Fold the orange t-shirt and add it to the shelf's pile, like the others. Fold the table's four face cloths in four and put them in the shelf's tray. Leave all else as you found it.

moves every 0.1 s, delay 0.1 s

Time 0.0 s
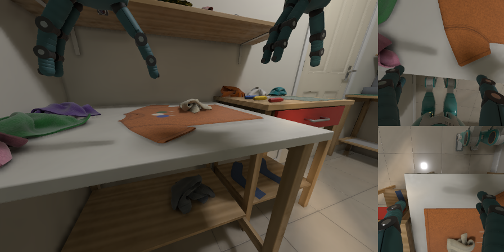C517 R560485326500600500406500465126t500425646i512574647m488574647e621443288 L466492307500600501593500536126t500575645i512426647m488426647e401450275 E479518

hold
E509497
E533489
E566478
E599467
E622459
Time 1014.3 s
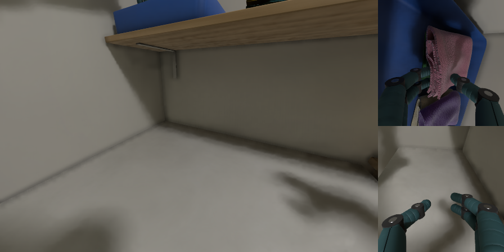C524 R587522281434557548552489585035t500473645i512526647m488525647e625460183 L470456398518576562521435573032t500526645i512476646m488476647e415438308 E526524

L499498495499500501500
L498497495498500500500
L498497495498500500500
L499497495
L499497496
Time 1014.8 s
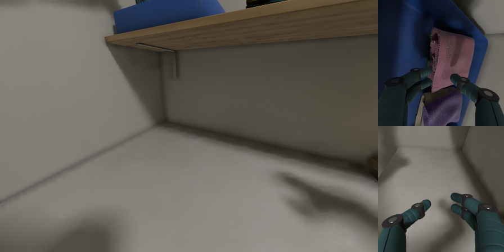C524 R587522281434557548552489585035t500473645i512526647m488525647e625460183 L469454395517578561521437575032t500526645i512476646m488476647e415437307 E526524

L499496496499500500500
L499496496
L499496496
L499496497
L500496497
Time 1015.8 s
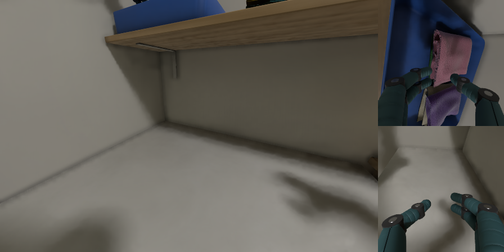C524 R587522281434557548552489585035t500473645i512526647m488525647e625460183 L468449392517579559521438576032t500526645i512476646m488476647e414435306 E526524

L499496498
L500497499
hold
L500500500500500501500
hold
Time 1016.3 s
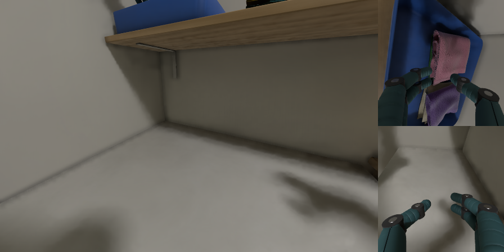C524 R587522281434557548552489585035t500473645i512526647m488525647e625460183 L468448391517579559521439576032t500526645i512476646m488476647e414435306 E526524

L500500500
L500496500
L500491499
L500485497501500499500
L499481497502500499500
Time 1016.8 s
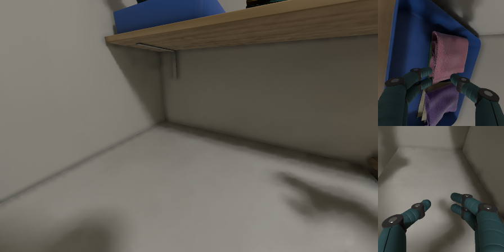C524 R587522281434557548552489585035t500473645i512526647m488525647e625460183 L468444391517579560521438576032t500526645i512476646m488476647e415433305 E526524

L498480497502500500500
L499480497
L500484498501500500500
L500489498
L500495499
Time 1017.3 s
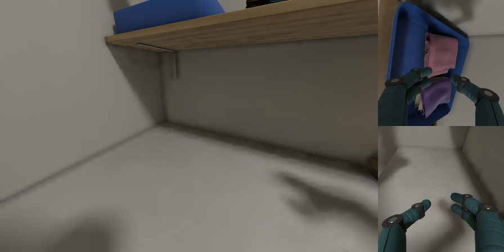C524 R587522281434557548552489585035t500473645i512526647m488525647e625460183 L467435389517577561521436574032t500526645i512476646m488476647e417430304 E526524

hold
hold
hold
B496499500
B485495500
B470490501
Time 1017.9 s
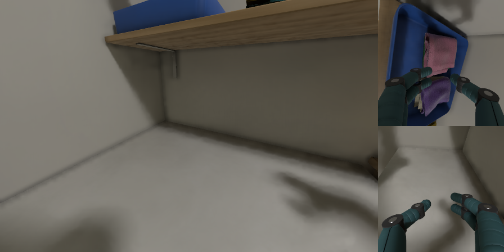C524 R586522280434557548552489585035t500473645i512526647m488525647e625460180 L467435389517577561521436574032t500526645i512476646m488476647e417430302 E526524

B457485501
B451483501
R500499497 B452484501
B459486501
B471490500
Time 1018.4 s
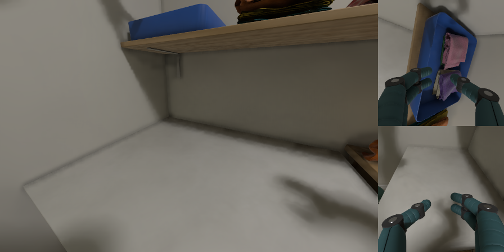C524 R583523271434557549553488584035t500473645i512526647m488525647e620462171 L465435381518577562522436573032t500526645i512476646m488476647e414431296 E526524

L500502504500500500500 B487496500
L501502504
hold
hold
hold
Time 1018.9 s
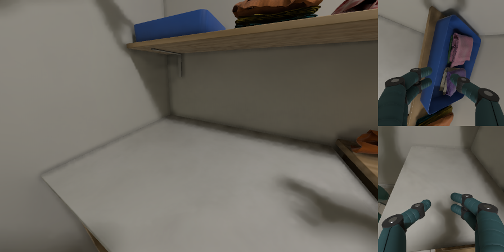C524 R587520281433557548552489585035t500473645i512526647m488525647e626458183 L467433390517577562521436574032t500526645i512476646m488476647e417428304 E526524

hold
hold
hold
hold
hold
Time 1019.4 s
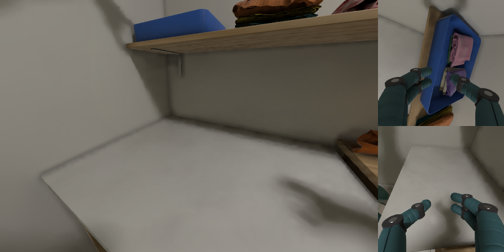C524 R587520280433557548552489585035t500473645i512526647m488525647e626458182 L467433389517577562521436574032t500526645i512476646m488476647e417428303 E526524

Rt500498500i500503500m500503500 L501499497t500503500i500497500m500497500
R499500498t500489500i500511500m500511500 L502500495t500511500i500488500m500489500
R499500498t500481500i500519500m500519500e500503496 L502500493500501500500t500519500i500480500m500481500
R499499498t500475500i500525500m500525500e500503495 L503500491t500525500i500475500m500475500
R499499497t500474500i500528500m500528500e500502496 L504499490501501499500t500527500i500472500m500472500
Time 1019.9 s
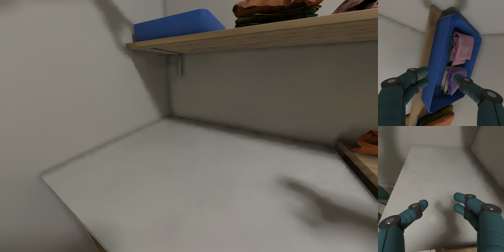C524 R586519280434557548552489585060t500460646i512538647m488538647e626459181 L468432386517577562522436574058t500538646i512463647m488464647e415427302 E526524

R499500496t500472500i500524500m500529500e501504496 L504500489t500528500i500472500m500474500
R498500496t500477500i500523500m500523500e500502495 L504499489500501499500t500525499i500480500m500475499
R498499497i500515499m500515499e500501496 L505499489t500516499i500485499
R499496498t500493499i500509499m500506499 L504495488501501499500i500492499
R498502496 L504503489500502500500t500503500
